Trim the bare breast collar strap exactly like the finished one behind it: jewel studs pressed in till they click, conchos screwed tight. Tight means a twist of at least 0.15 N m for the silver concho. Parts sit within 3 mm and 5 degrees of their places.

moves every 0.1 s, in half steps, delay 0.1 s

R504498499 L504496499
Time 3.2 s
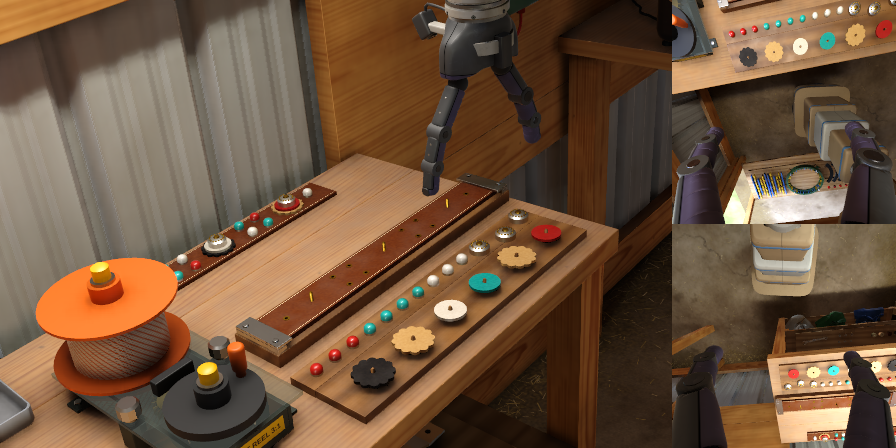C529 R602603498500600500423500437126t500426646i500574647e653524520 L527604462500600500578500563126t500575646i500426647e537525409

B503499496
B510495486
R503498503 L503498503 B519490472
B527484459
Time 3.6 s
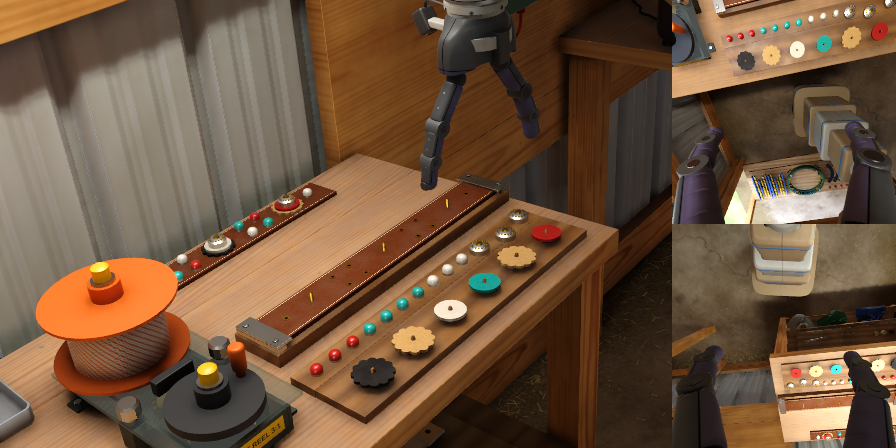C529 R603603502500600500420501440126t500426646i500574647e655524524 L527604470500600501580499560126t500575646i500426647e535525418

B534481450
B538479444
B539478442
B535480447
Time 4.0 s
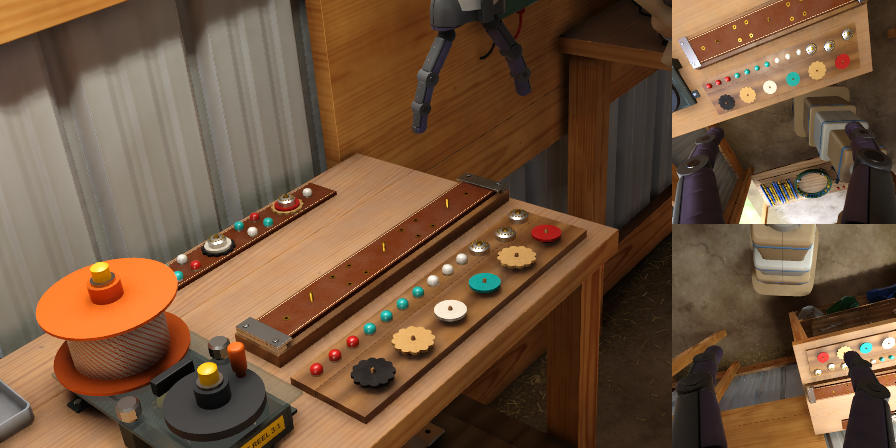C529 R610603527500600500412500452126t500426646i500574647e665524539 L530604507500600500588500547126t500575646i500426647e530525452

B530483455
B523487466
B514492480
hold
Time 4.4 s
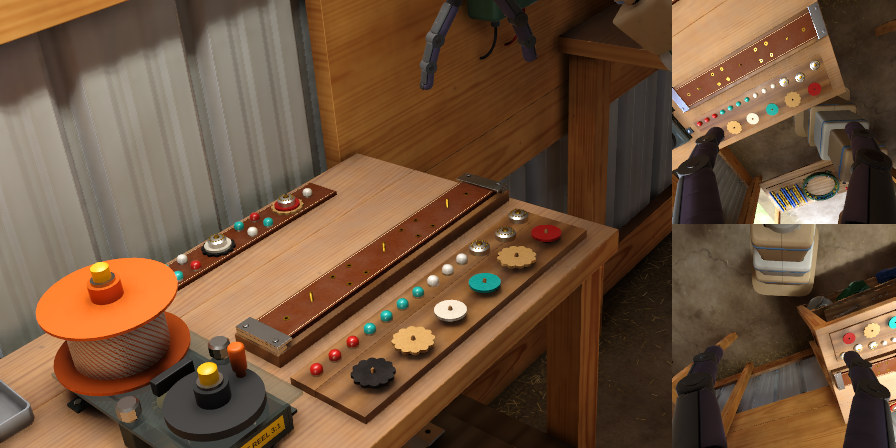C529 R617603542500600500408500462126t500426646i500574647e672524547 L535604530500600500592500538126t500575646i500426647e529525474

hold
hold
hold
hold
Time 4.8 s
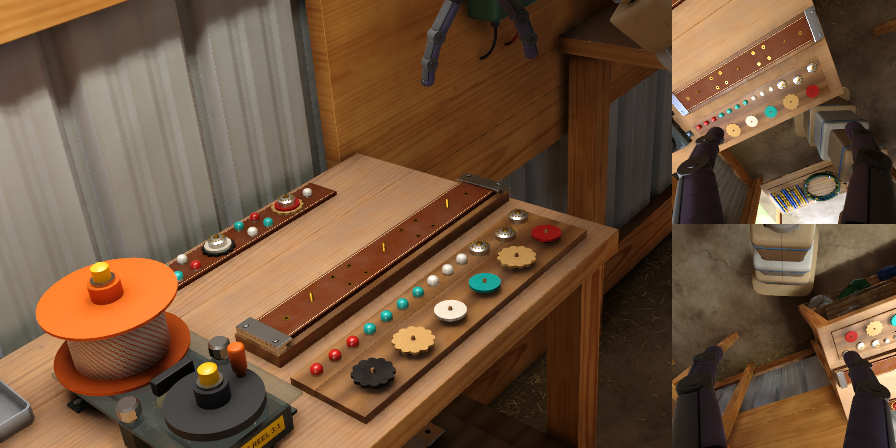C529 R617603541500600500408500462126t500426646i500574647e672524548 L535604529500600500592500538126t500575646i500426647e529525475

hold
hold
hold
L502502493500488500500t500496500i500505500
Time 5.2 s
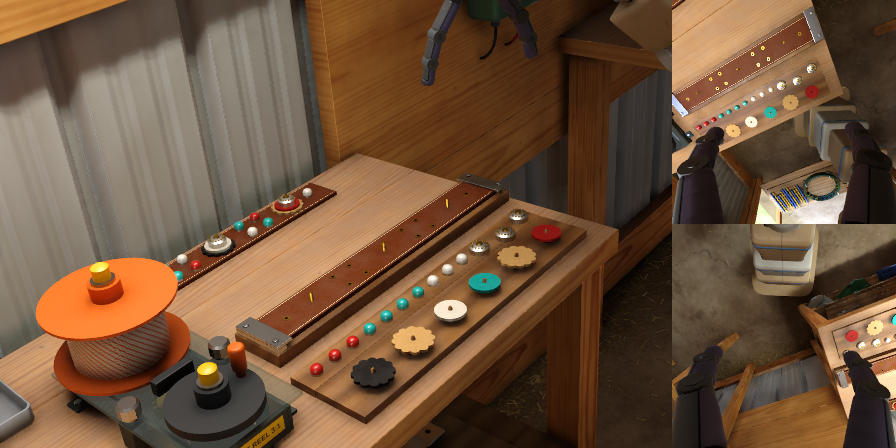C529 R617603542500600500408500462126t500426646i500574647e672524548 L535604530500600500592500538126t500575646i500426647e529525475

L498508489500472500500t500488500i500512500
L490524477500444500500t500488500i500512500
L482540462500418500500t500490500i500511500
L473556446499404501500t500493500i500511500
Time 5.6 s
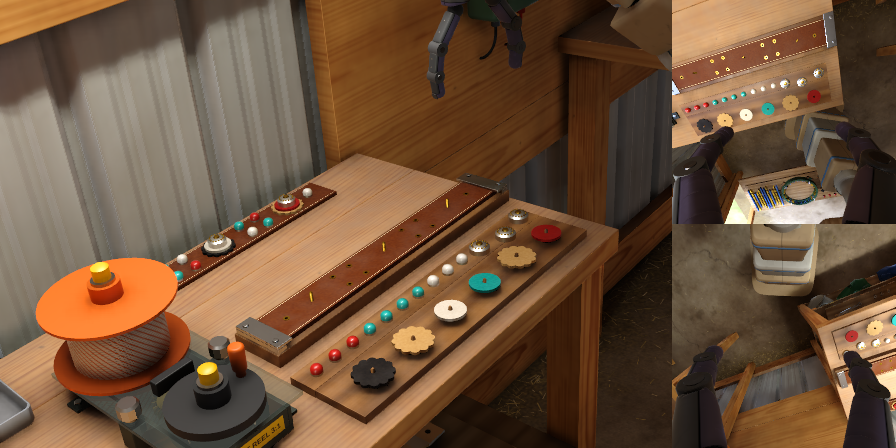C529 R617603542500600500408500462126t500426646i500574647e672524548 L533609526500600500573500568106t500562646i500439647e525530472

L467568435499398501500t500495500i500511500e454552453
L466574431501400501500t500495500i500511500e457558447
L465576429501398501500t500494500i500511500e460564442
L465574429499400501500t500493500i500510500e466568445
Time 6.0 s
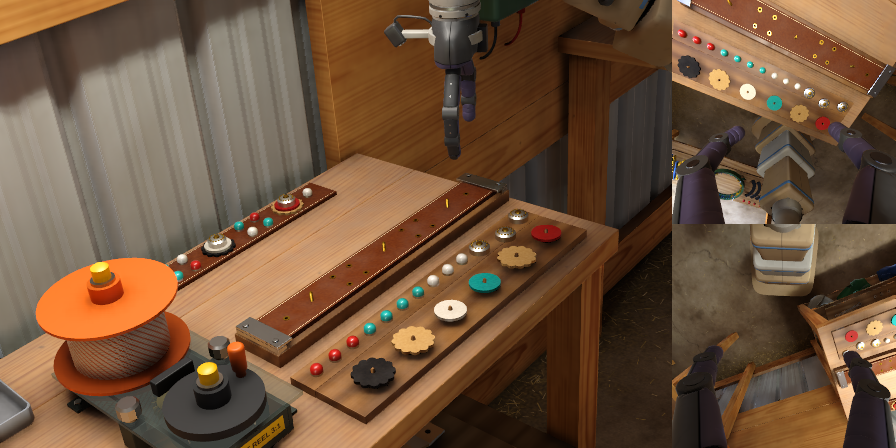C529 R617603542500600500408500462126t500426646i500574647e673524548 L525624512500600501512499599085t500554646i500452647e516541461

L465576429499398501500t500492500i500504500e470570441
L463574430499400501500t500492500i500504500e476572438
L465574432499400501500t500492500e481582438
L465574432499402501500t500500499i500508499e490588442
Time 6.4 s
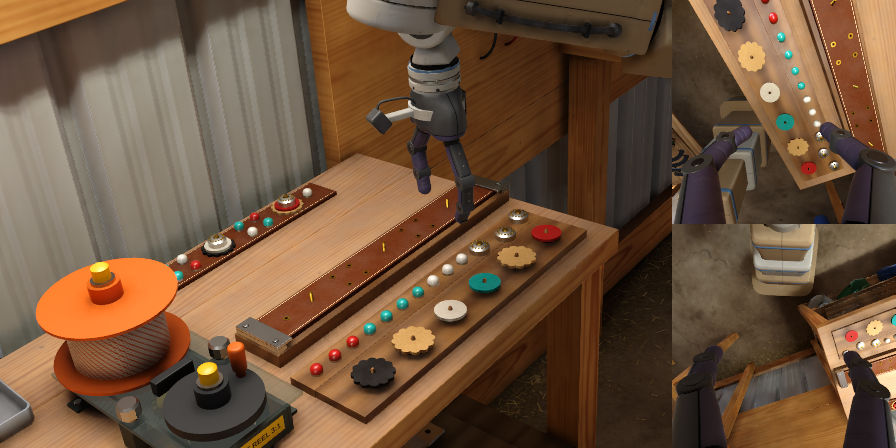C529 R617603542500600500408500462126t500426646i500574647e673524548 L517640498501600500443500582069t500545646i500458647e510557448

L465574432499402501500t500489499i500524496e497584438
L463574430500400503500t500498500i500503500
L466572431500402503500t500498500i500493501
L473558444500416503500
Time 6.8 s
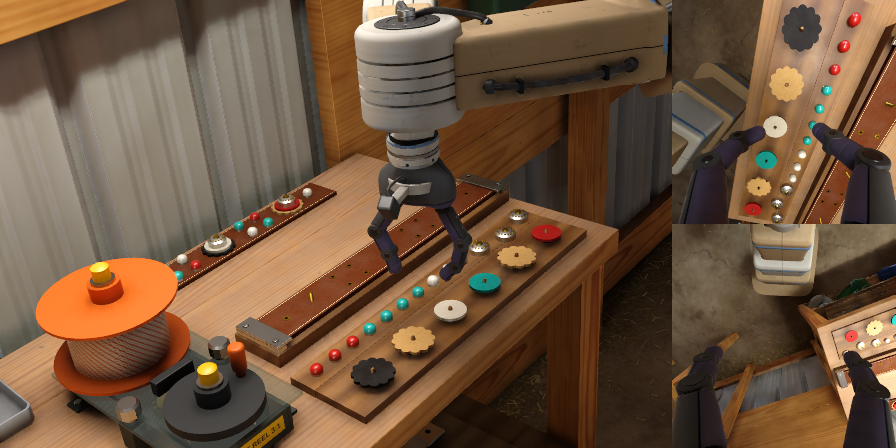C529 R617603542500600500408500462126t500426646i500574647e673524548 L509656485501600500404501527056t500540646i500467646e511573435

L479542457499434501500
L488520478499462501500
hold
hold
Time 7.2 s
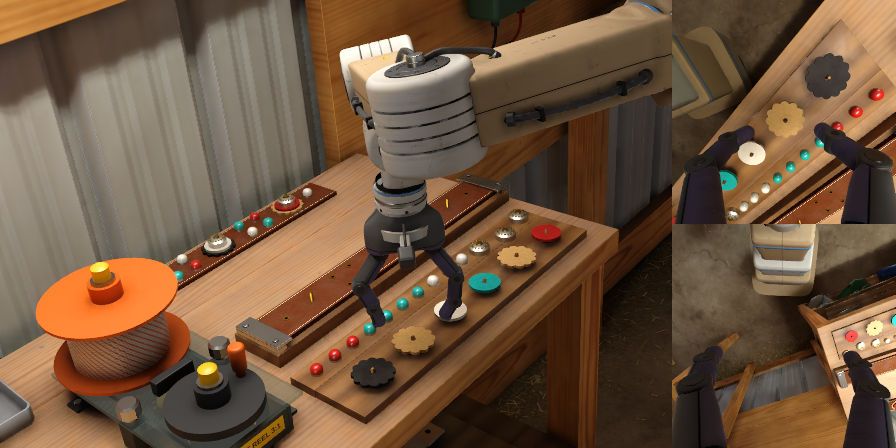C529 R617603542500600500408500462126t500426646i500574647e673524548 L505662479501600499400501495064t500541646i500460647e513577430

L504496499
L504500499
L503518500
L504536502
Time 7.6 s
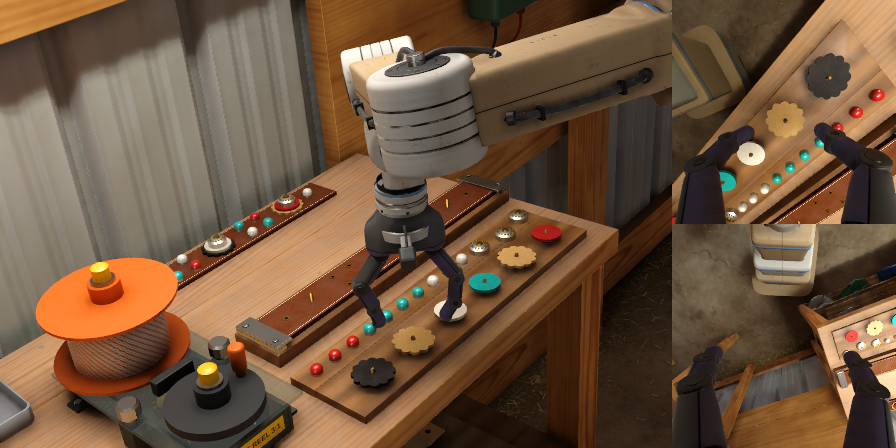C529 R617603542500600500408500462126t500426646i500574647e673524548 L506664479500600499400500496064t500541646i500460647e513577431

L503538500
L504528499t500495500i500505500
R504498499 L503516497
L503510500t500495500i500505500
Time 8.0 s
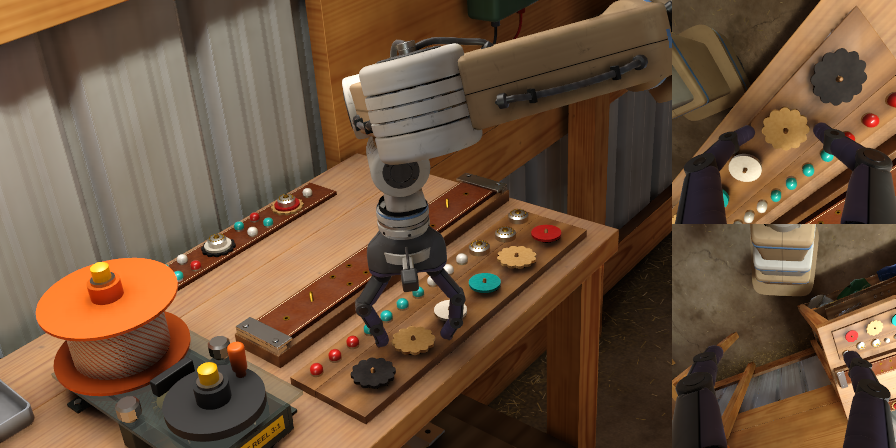C529 R617603542500600500408500462126t500426646i500574647e673524548 L506671479500600499400500496058t500537646i500463647e512576433

Lt500495500i500505500
Lt500495500i500505500
Lt500495500i500505500
Lt500501500i500506500
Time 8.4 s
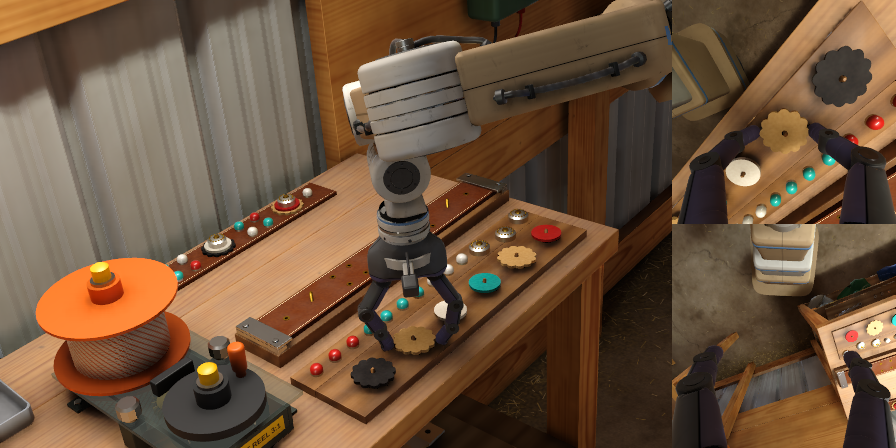C529 R617603542500600500408500462126t500426646i500574647e673524548 L506672479500600499400500496049t500533646i500468647e512576434

Lt500499500i500502500
Lt500495499i500506498
Lt500490498i500510497
Lt500489498i500513497
hold
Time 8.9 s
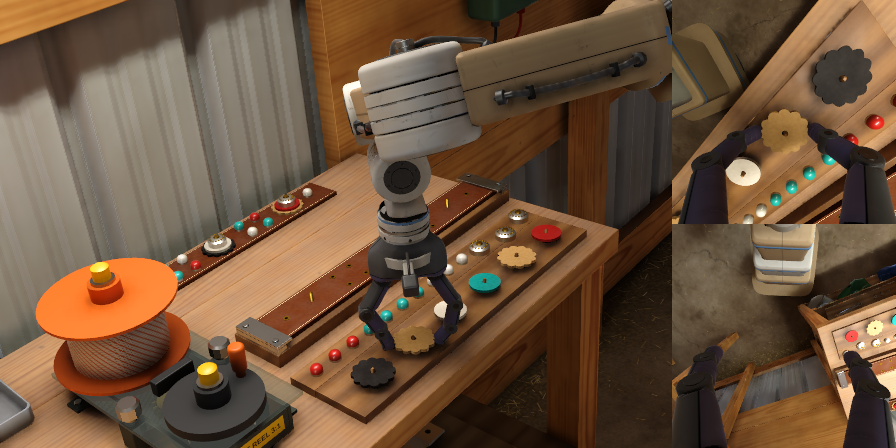C529 R617603542500600500408500462126t500426646i500574647e673524548 L506672479500600499400500496046t500532646i500469646e512576434

Li500513497
L506496497
L506494497
L506492497
hold
L504496499
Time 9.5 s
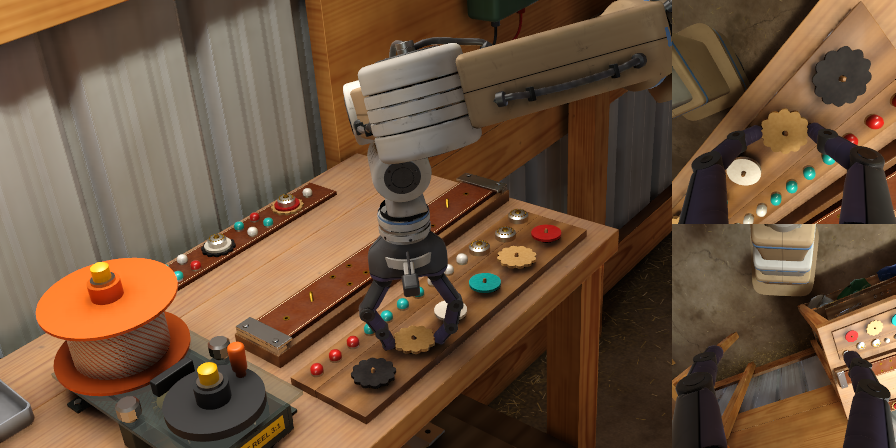C529 R617603542500600500408500462126t500426646i500574647e673524548 L506671479500600499400500496046t500533646i500470646e512576433

hold
hold
L504486499
L501476499
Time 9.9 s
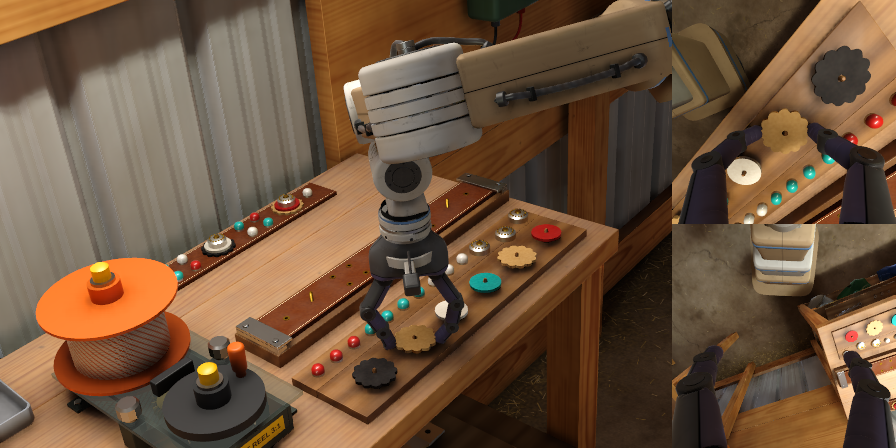C529 R617603542500600500408500462126t500426646i500574647e673524548 L506671479500600499400500496046t500533646i500470646e512576433

L499460501
L493452507
L479460519
L463476531
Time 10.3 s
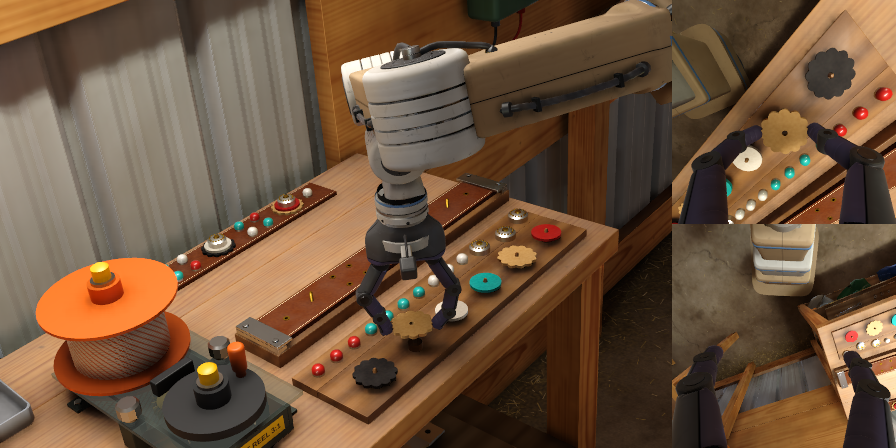C529 R617603542500600500408500462126t500426646i500574647e673524548 L505664480500600500400500496046t500533646i500470646e512575433

Re496502498 L446488544e483476559
L434494552e483480570
L431498555e484482580
L428494558
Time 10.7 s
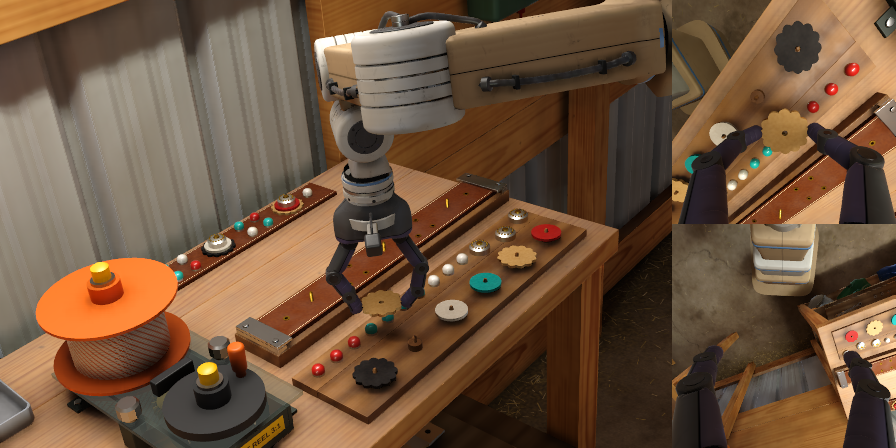C529 R617603542500600500408500462126t500426646i500574647e673524548 L493662490501600499400501496046t500533646i500470646e509571447

L430496556
L433498554
L443500544
L459502532
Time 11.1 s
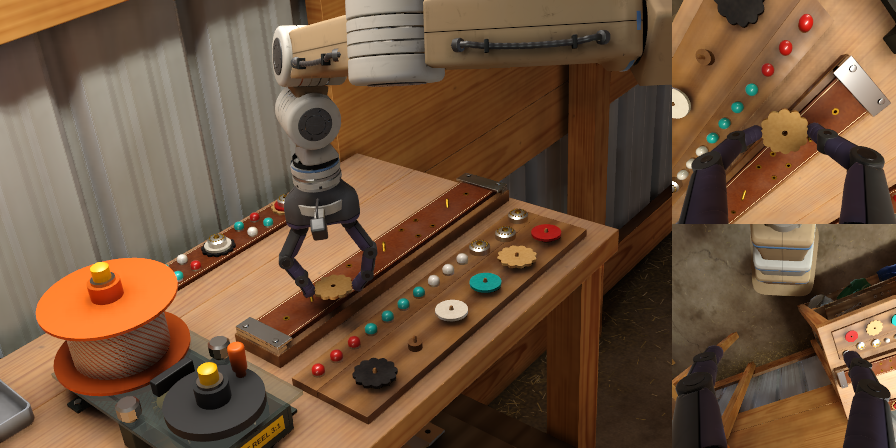C529 R617603542500600500408500462126t500426646i500574647e673524548 L478662501501600499400501496046t500533646i500470646e509570465

L479502516
hold
L503496497
L503496497503498503500
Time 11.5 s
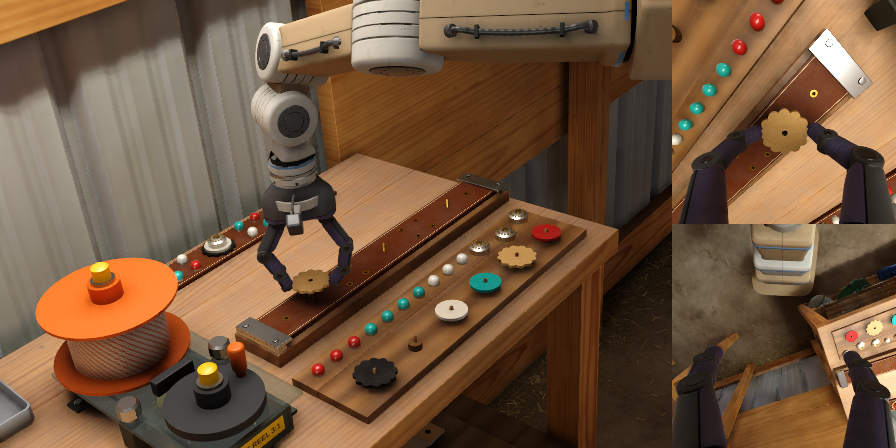C529 R617603542500600500408500462126t500426646i500574647e673524548 L474663505501600499400501496046t500533646i500470646e510571470

hold
hold
L503504497500500500500
L502512496
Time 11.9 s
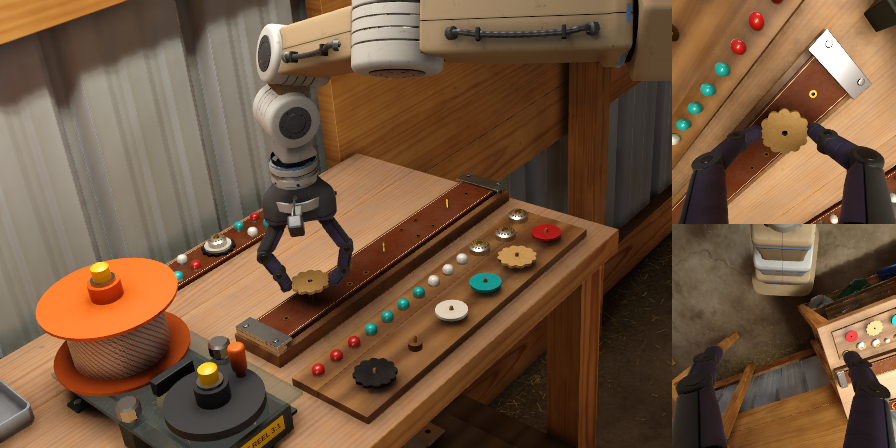C529 R617603542500600500408500462126t500426646i500574647e673524548 L474663505500600500400500495046t500533646i500470646e509571469

L502516496
L503514497
L504510499
L504506499
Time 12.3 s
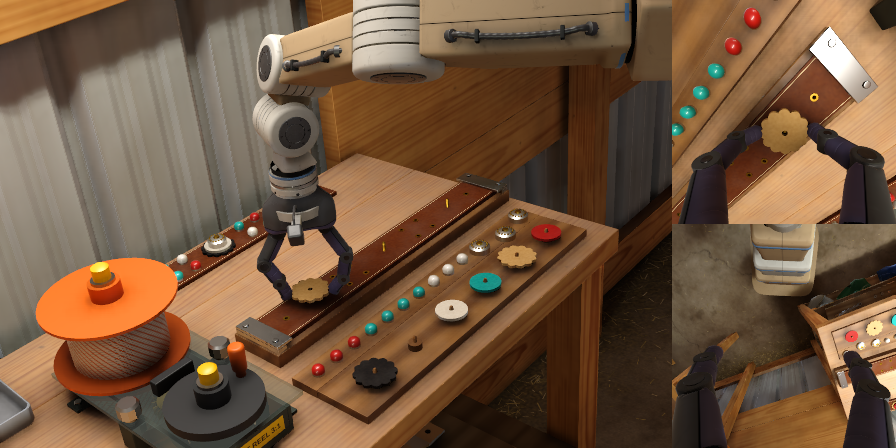C529 R617603542500600500408500462126t500426646i500574647e673524548 L474667504500600500400500495046t500533646i500470646e510573470

hold
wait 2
Lt500495499i500506499
Lt500501500i500501500
Lt500502500i500498500
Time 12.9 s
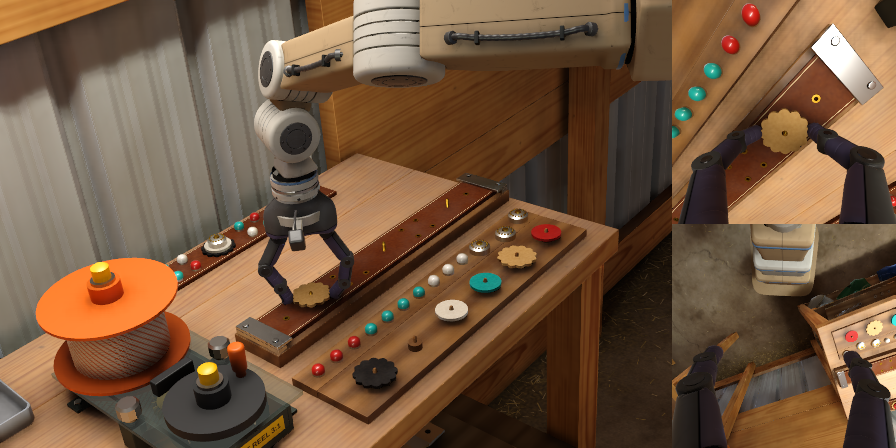C529 R617603542500600500408500462126t500426646i500574647e673524548 L474668505500600500400500495047t500533646i500469647e510573470

Lt500504500i500496500
Lt500506500i500493500
Lt500504500
hold
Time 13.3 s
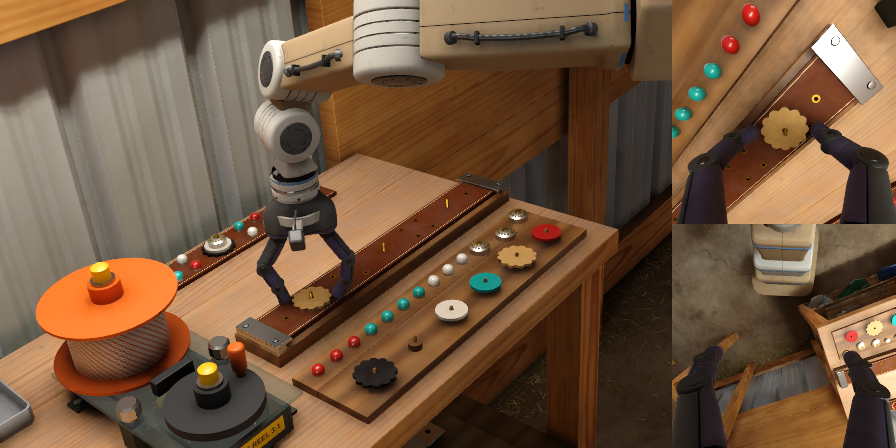C529 R617603542500600500408500462126t500426646i500574647e673524548 L474668505500600500400500495059t500539646i500463647e510573470

hold
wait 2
L504490499
L504484499
L506480495t500502500i500497500
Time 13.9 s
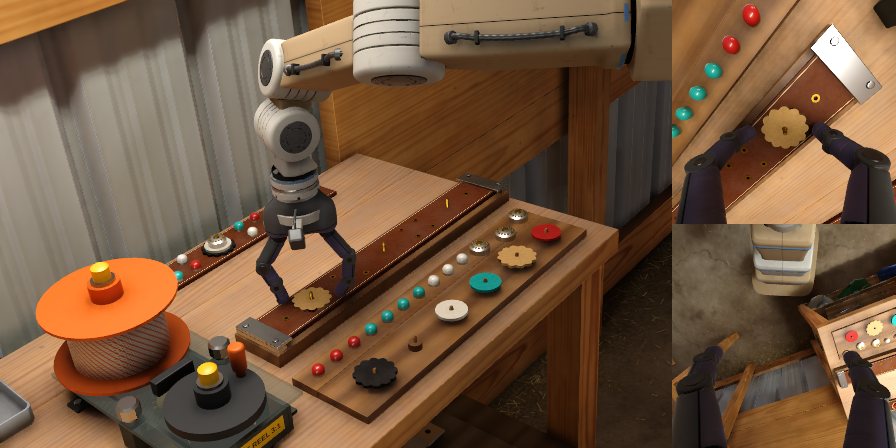C529 R617603542500600500408500462126t500426646i500574647e673524548 L474667505500600500400500495060t500539646i500462647e510573470

L509484489
L515488478i500498500
L523494460
L534494439
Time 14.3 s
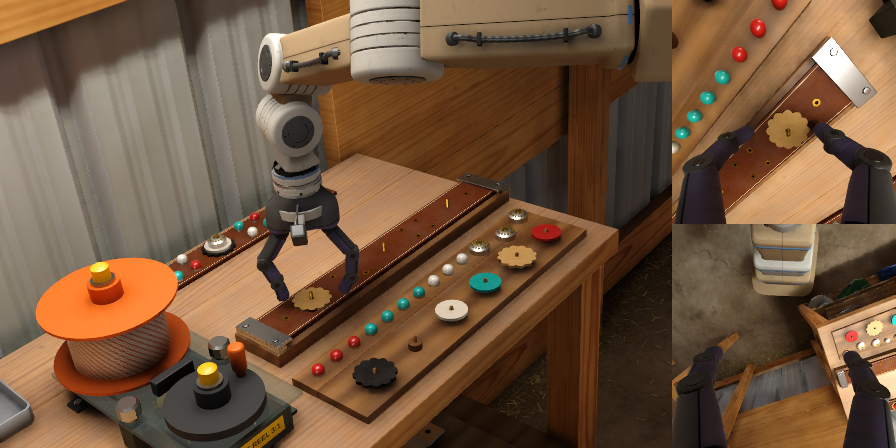C529 R617603542500600500408500462126t500426646i500574647e673524548 L476665500500600500400500495064t500541646i500460647e509571463

L543492420499500499500
L549488412
L552488409
L551488410
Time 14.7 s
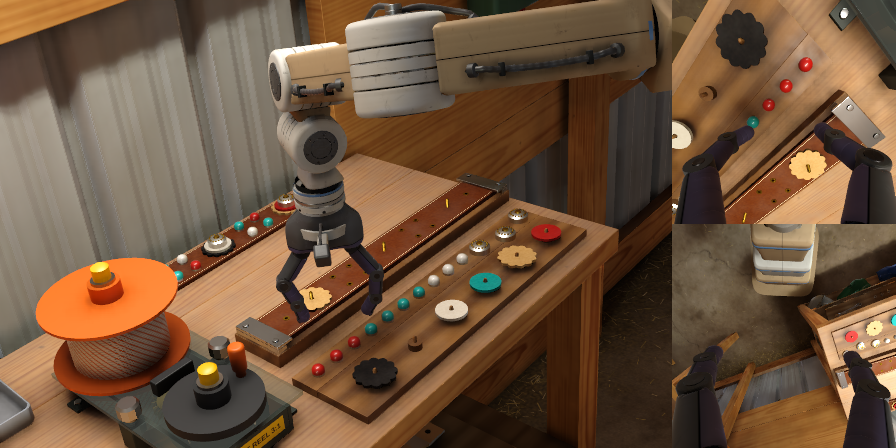C529 R617603542500600500408500462126t500426646i500574647e673524548 L484664483500600500400500495064t500541646i500460647e510573441

L551488410
L546490417
L535492435e525506439
L523492460
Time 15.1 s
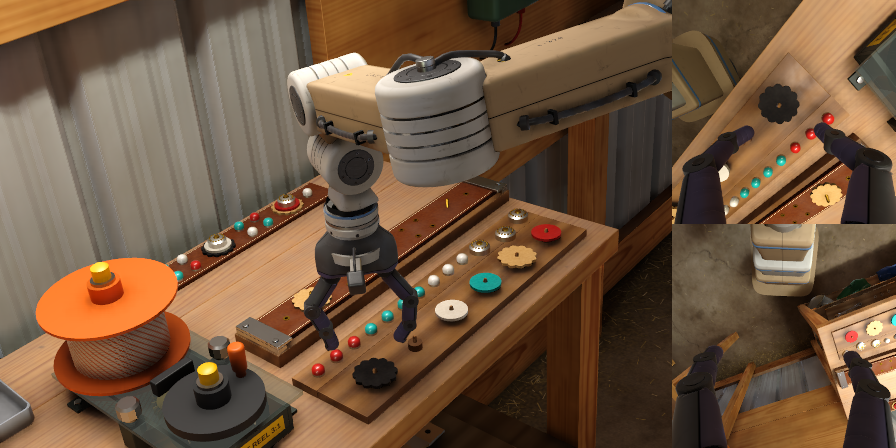C529 R617603542500600500408500462126t500426646i500574647e673524548 L493663467500600500400500496064t500541646i500460647e516577423

L511494482
hold
hold
hold
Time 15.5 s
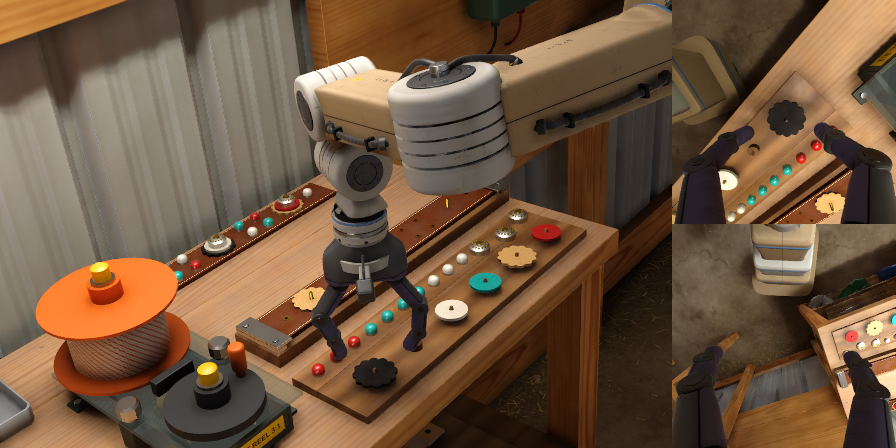C529 R617603542500600500408500462126t500426646i500574647e673524548 L494662465500600500400500496064t500541646i500460647e517577421

L501518499
L501536499
L500538497
L501528499t500495500i500505500
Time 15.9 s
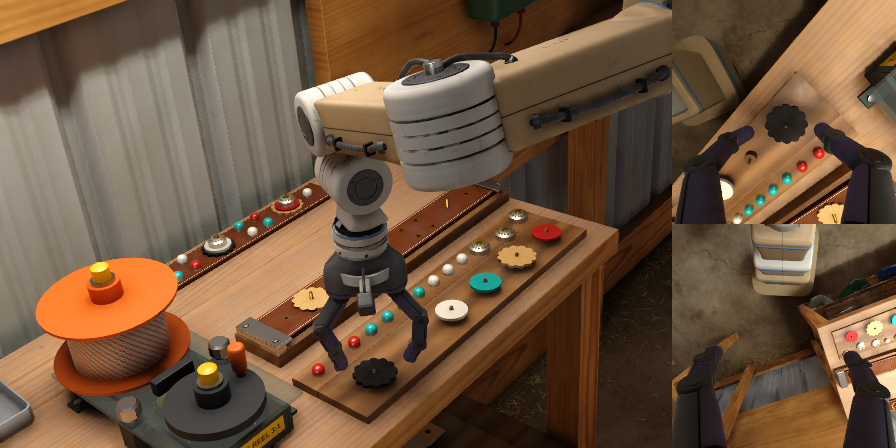C529 R617603542500600500408500462126t500426646i500574647e673524548 L493668465501600499400500495064t500541646i500460647e516576423

L503518500
L504510499t500495500i500505500
Lt500495500i500505500
Lt500495500i500505500
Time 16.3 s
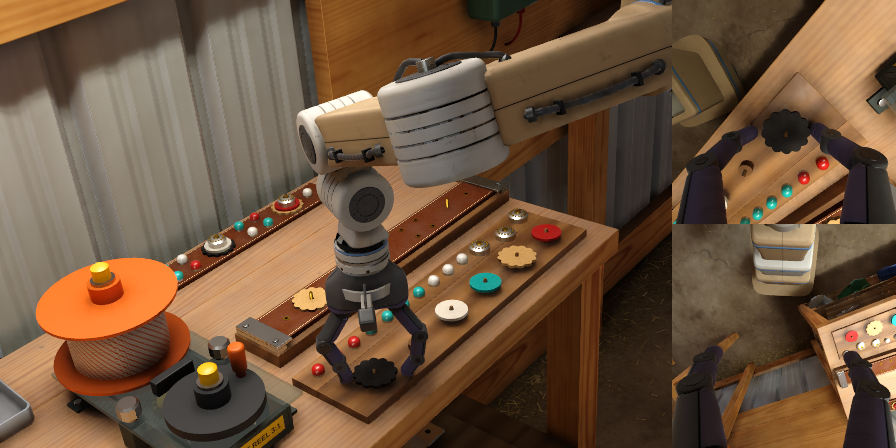C529 R617603542500600500408500462126t500426646i500574647e673524548 L494672465500600499400500495053t500535646i500465647e516576424

Lt500495500i500505500
Lt500500499i500505500
Lt500501500i500501500
Lt500495499i500505499
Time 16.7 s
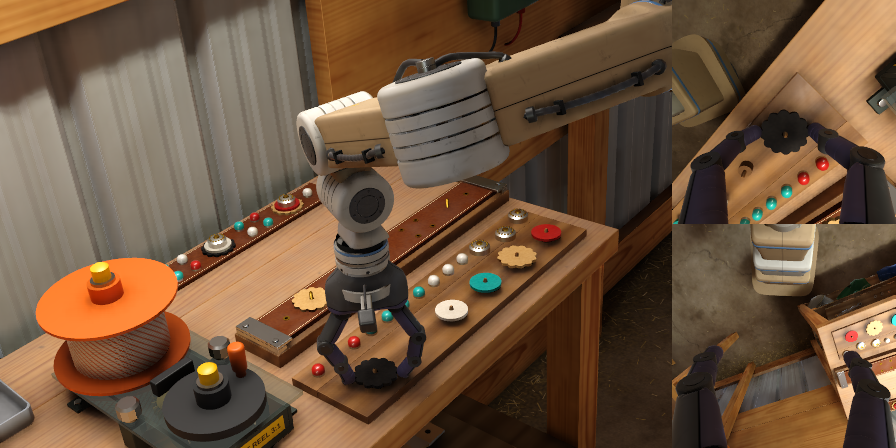C529 R617603542500600500408500462126t500426646i500574647e673524548 L493671465500600500400500495049t500535646i500469647e516576424

Lt500491499i500509498
Lt500488498i500513497
hold
L503488500i500513497
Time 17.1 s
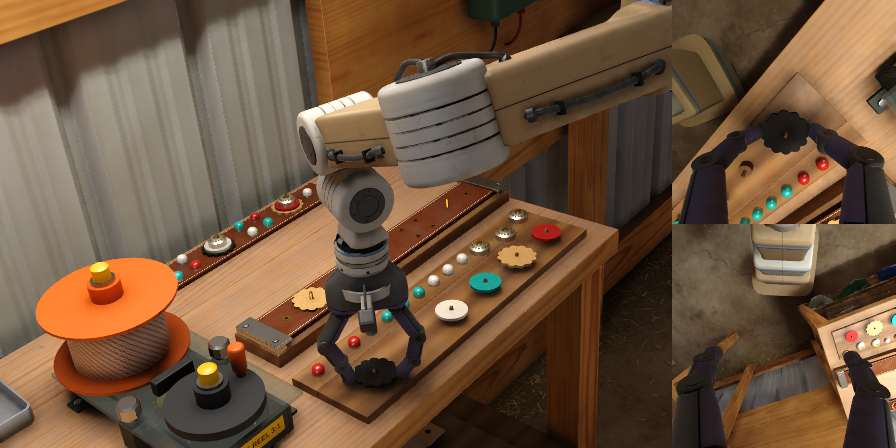C529 R617603542500600500408500462126t500426646i500574647e673524548 L493671465500600500400500495046t500532646i500469646e516576424

L503476500
L504460504
L505450514
L507460534
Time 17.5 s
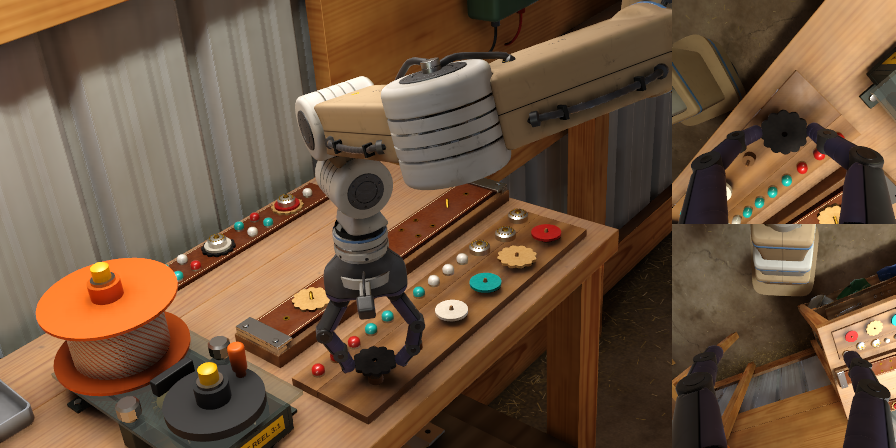C529 R617603542500600500408500462126t500426646i500574647e673524548 L494665466500600500400500496046t500532646i500469646e516576423

L507476556
L508490580
L510496597
L511498601
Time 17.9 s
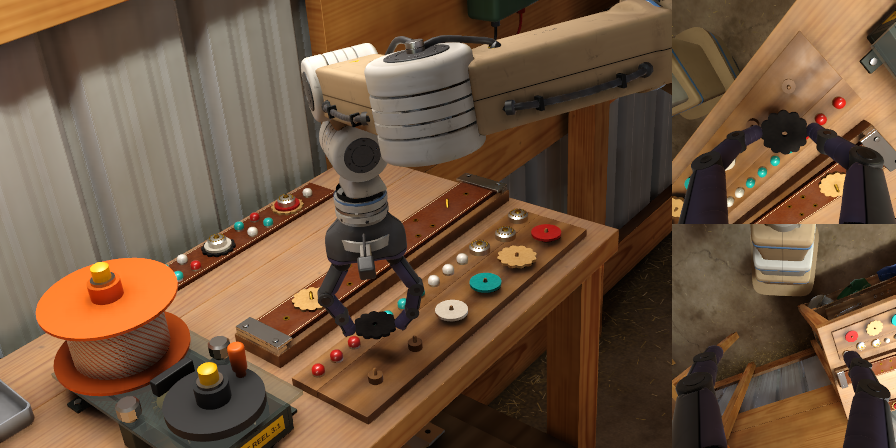C529 R617603542500600500408500462126t500426646i500574647e673524548 L495662481500600499400500496046t500532646i500469646e511574435

L511496604
L511496604
L511496604
L512496602
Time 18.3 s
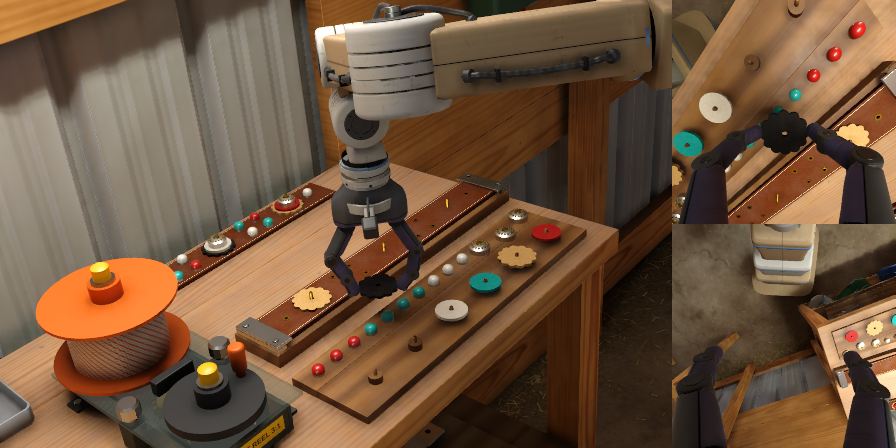C529 R617603542500600500408500462126t500426646i500574647e673524548 L497663503501600499400501495046t500532646i500469646e508573455

L512496602e507496605
L512496602e518488608
L510496600
L509498584
